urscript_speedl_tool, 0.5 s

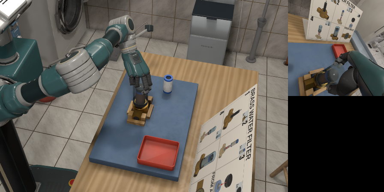R 0 890 953, 0 100 0, 52 0 -86, 54, tips 16 13 125, 24 81 126, 6 82 125, -10 40 66, -22 39 60. Camera 1061, 1 70 71, 100 -1 0

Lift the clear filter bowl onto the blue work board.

speedl(in_tool([-0.003, 0.002, -0.004, 0.01, -0.01, -1.95]), a=5)
rq_move(164)
set_thumb([0.004, 0.079, -0.021])
set_index([-0.004, -0.037, -0.007])
set_middle([0.000, -0.042, -0.011])
set_ring([0.002, 0.000, -0.010])
set_little([0.002, 0.002, -0.011])
